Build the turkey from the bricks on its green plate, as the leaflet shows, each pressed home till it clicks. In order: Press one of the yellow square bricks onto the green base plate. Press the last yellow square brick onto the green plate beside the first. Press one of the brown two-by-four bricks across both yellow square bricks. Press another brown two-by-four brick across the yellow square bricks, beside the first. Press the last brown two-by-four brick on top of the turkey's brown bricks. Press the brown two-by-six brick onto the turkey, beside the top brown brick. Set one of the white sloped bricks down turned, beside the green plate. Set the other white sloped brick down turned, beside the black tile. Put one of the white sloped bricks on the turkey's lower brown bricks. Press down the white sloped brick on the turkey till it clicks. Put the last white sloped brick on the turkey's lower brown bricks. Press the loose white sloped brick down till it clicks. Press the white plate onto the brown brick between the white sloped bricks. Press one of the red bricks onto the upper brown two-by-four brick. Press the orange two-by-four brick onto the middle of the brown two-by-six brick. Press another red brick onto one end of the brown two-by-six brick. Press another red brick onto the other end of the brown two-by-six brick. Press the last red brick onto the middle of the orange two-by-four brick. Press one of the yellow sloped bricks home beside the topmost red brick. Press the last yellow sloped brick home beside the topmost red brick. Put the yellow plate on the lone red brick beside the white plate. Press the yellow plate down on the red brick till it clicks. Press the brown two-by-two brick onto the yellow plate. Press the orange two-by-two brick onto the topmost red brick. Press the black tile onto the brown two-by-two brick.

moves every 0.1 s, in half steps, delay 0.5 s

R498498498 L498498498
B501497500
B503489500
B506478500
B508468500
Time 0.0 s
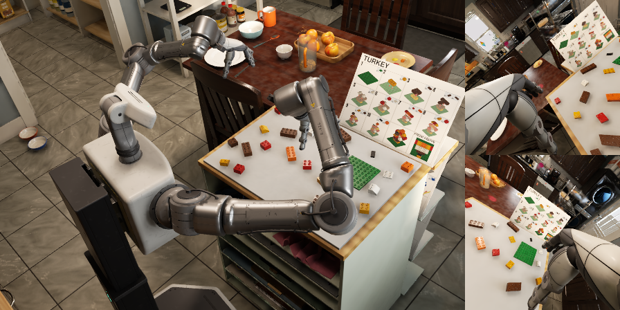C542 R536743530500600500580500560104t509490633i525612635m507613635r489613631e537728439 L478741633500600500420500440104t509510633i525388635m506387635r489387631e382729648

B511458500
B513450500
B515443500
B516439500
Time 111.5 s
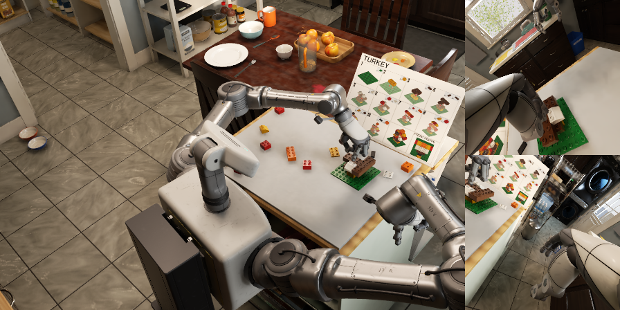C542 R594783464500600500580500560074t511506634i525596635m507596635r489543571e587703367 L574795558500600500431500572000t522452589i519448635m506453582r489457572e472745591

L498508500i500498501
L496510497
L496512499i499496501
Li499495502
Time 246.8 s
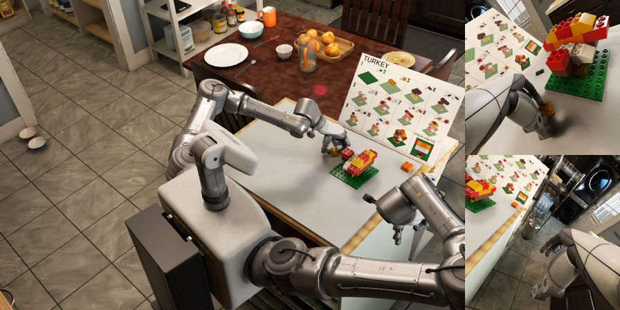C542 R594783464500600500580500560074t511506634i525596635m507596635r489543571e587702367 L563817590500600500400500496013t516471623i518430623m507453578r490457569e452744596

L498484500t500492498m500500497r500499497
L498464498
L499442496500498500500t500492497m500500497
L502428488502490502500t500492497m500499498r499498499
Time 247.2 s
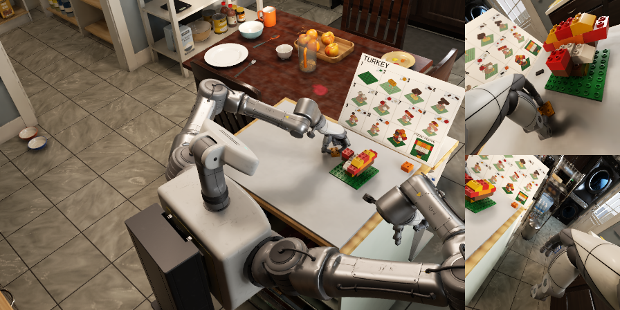C542 R594783464500600500580500560074t511506634i525596635m507596635r489543571e587702367 L563817590500600500400500496013t516470623i518430624m507453574r490457565e452744596

L508424473500478500500
L513428458500462500500t500493498m500499499e521472496
L517430446500450500500e540478492
L519446438502444500500e555490489
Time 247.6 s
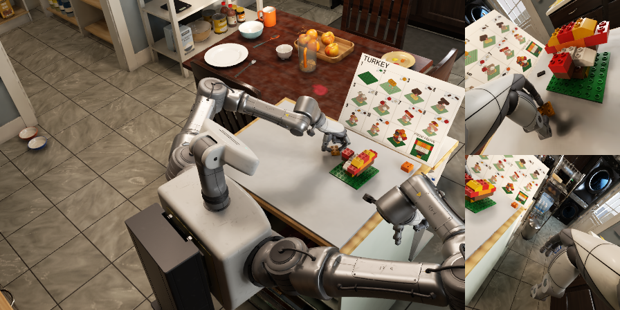C542 R594783464500600500580500560074t511506634i525596635m507596635r489543571e587702367 L563813590500600500400500496013t516470623i518429624m507453570r490456562e451742596

L519470437502444500500
L517492444500452500500
L514510460500464500500t500493498
L507518475502478502500t500493498
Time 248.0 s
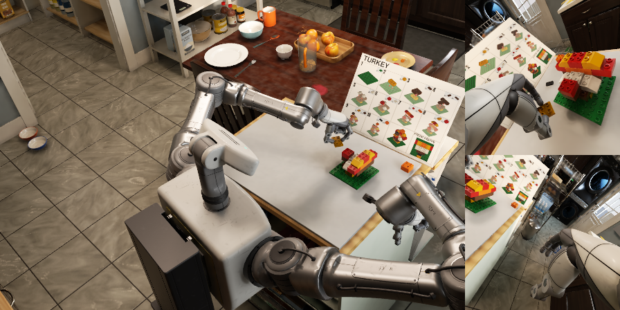C542 R594783464500600500580500560074t511506634i525596635m507596635r489543571e587702367 L564800586500600500401500484013t516470622i518429624m507452568r489454561e453735596

L500516488502490502500t500493498
L499508496500496500500t500493498
L496504499t500493498
Lt500493498
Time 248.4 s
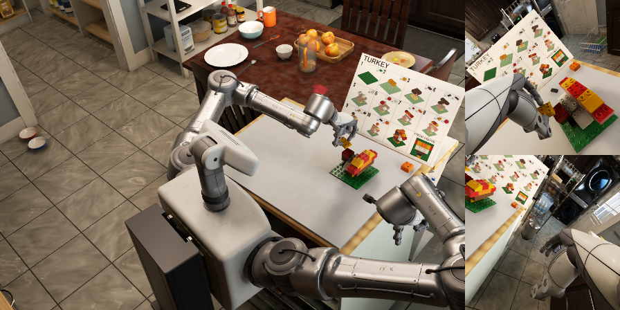C542 R594783464500600500580500560074t511506634i525596635m507596635r489543571e587702367 L569791573501600500418501443013t516470622i518429624m507452568r489454561e464735594

Lt500493498
Lt500493498
Lt500493498
L498498500t500493498
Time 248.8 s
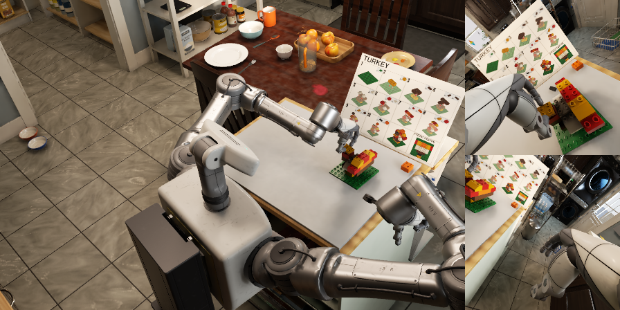C542 R594783464500600500580500560074t511506634i525596635m507596635r489543571e587702367 L570794569500600500425500434013t516470622i518429624m507452568r489454561e470737592

Lt500493498
Lt500493498
Lt500493498
Lt500493498
L498500500502500498500t500493498
L496500499506498493500t499493498
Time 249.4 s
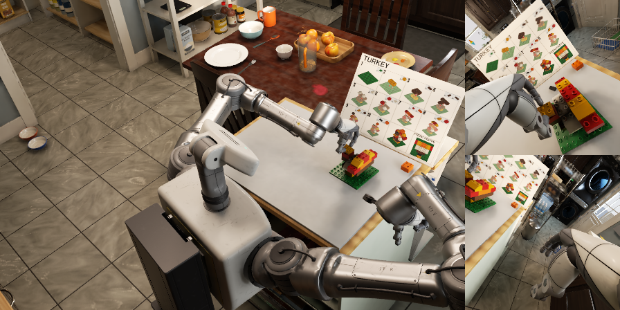C542 R594783464500600500580500560074t511506634i525596635m507596635r489543571e587702367 L570794569500600500425500434013t516470622i518429624m507452568r489454561e470737592

L494502499506498491500t499493498
Lt499493498
L496502499t499493498
L498502500t499493498
L498504500t499493498
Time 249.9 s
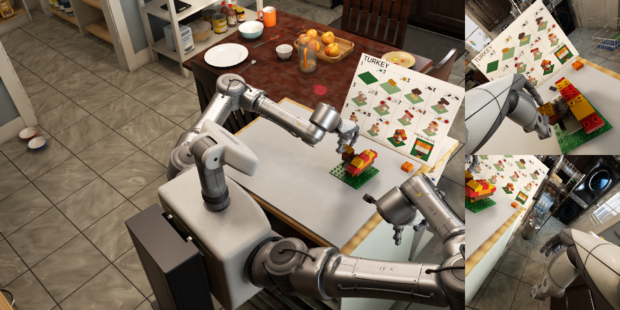C542 R594783464500600500580500560074t511506634i525596635m507596635r489543571e587702367 L570794569501600502425502434013t516470622i518429624m507452568r489454561e470737592

L498502500t499493498
Lt499493499
Lt499495499i501506497m500500501r500500501
Lt499495499m500500502
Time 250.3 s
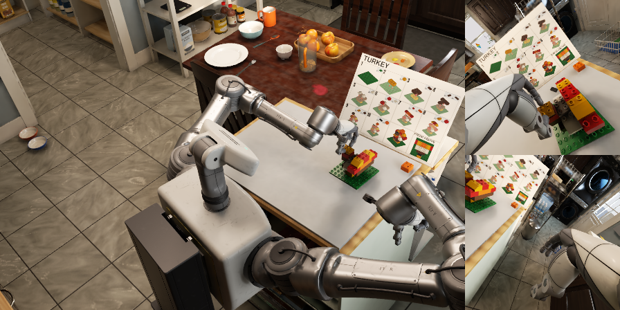C542 R594783464500600500580500560074t511506634i525596635m507596635r489543571e587702367 L570795569504600504425506434013t516470622i518429624m507452568r489454561e469739592

Lt499495499m500501503r500501502
Lt499495499i501506498
Lt499495499
Lt499495498r500500501
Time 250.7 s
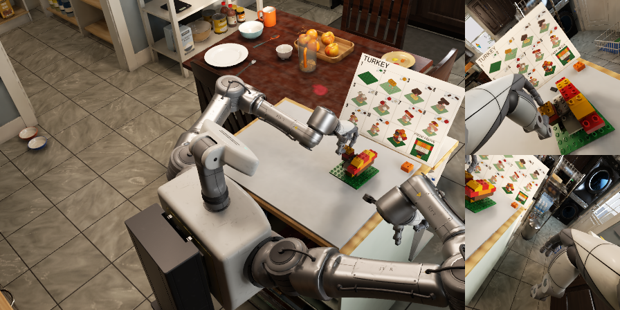C542 R594783464500600500580500560074t511506634i525596635m507596635r489543571e587702367 L570795569504600504425505434013t516470622i518429624m507452568r489454561e469739592

Lt499495498m500500502r500500502
L498504498t499495498r500501502
L498506498t499495499m500500503r500501502
L498508498t499495499
L498510498t499495499r500500501
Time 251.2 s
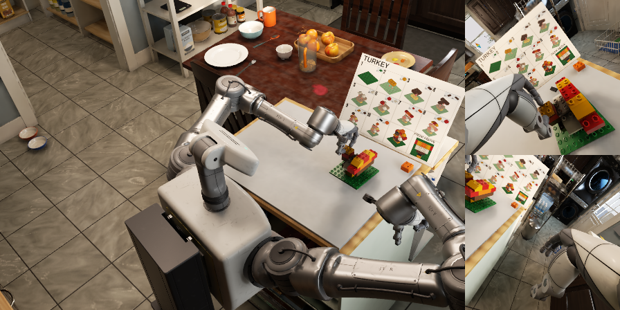C542 R594783464500600500580500560074t511506634i525596635m507596635r489543571e587702367 L570795570504600503425505434013t516470622i518429624m507453571r489455563e469739592

L498510498t499495499m500500501
L498512498t498495499r500500501
L498512498t498495499
L498512498t498495499
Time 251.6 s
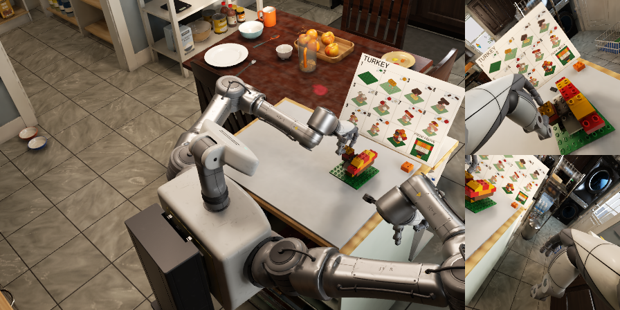C542 R594783464500600500580500560074t511506634i525596635m507596635r489543571e587702367 L570795569504600504425506434013t516470622i518429624m507453574r489456565e469740592

Lt498494499
Lt499494499
Lt499494499
Lt498494499
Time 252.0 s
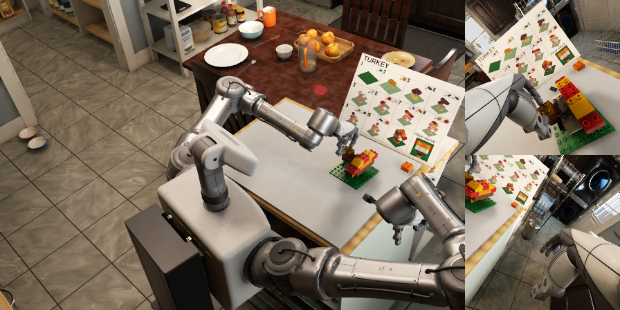C542 R594783464500600500580500560074t511506634i525596635m507596635r489543571e587702367 L570796569505600504426506433013t516470622i518429623m507453575r489456566e469740592

Lt498494499
Lt498494499
Lt498494499
Lt498494499
L498510498t499497500i500503500
L498506498t500499500i500501500
L498502498t500501500i500499500
L498500500
L498494500t500502500i500498500e506492499
L496488499t500502500e504486501
L496472499t500502500i500498500
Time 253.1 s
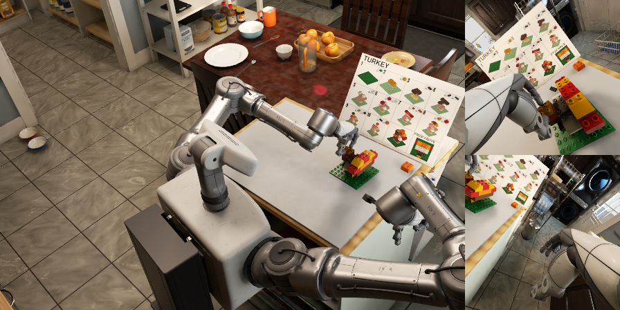C542 R593783464500600500580500560074t511506634i525596635m507596635r489543571e587702367 L570796569505600504426506433013t516470622i518429623m507453575r489456566e469740592

L496454499500500498500i500498500m500500502r500500502
L496446499504500491500m500500504r500501503
L496456497508500481500i500498500m500500504r500501504
L495472497511500474500i499499501
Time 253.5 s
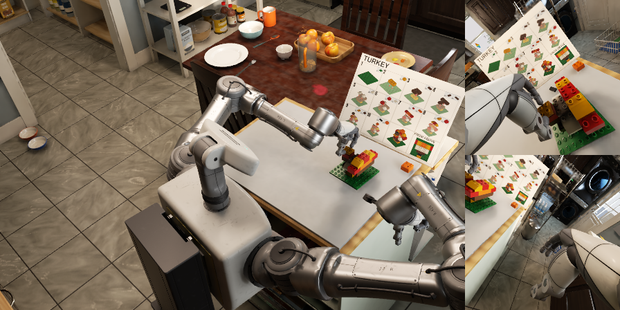C542 R594783464500600500580500560074t511506634i525596635m507596635r489543571e587702367 L571796569504600503425505434016t516472622i518428623m507453575r489456566e469740592

L493490496515500468500
L493500496514500472500m500500501
L495504497508500481500
hold
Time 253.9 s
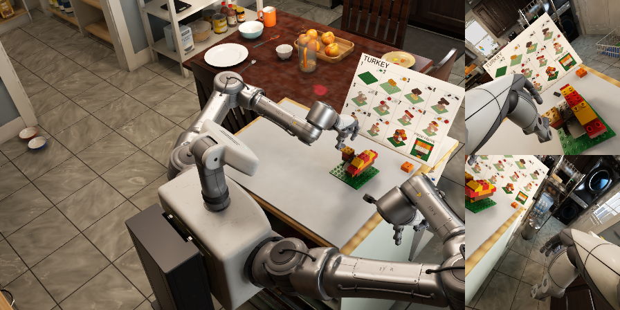C542 R594783464500600500580500560074t511506634i525596635m507596635r489543571e587702367 L570788569507600505426508434018t516474622i518426623m507453577r489456568e468735592

Le500500500
L498500500500500498500
hold
L498500500500500500500
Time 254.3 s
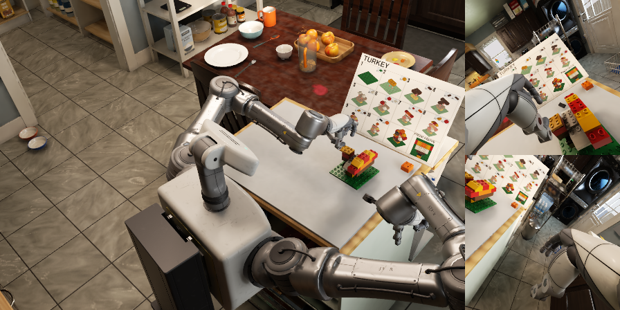C542 R594783464500600500580500560074t511506634i525596635m507596635r489543571e587702367 L570784569528595515430531436019t516474622i517424624m507453580r489457571e463740594

L498498500
Li500499500
Lt501491501i499488503m500500506r501500502
Lt505465503i501463504m498489534r500501517
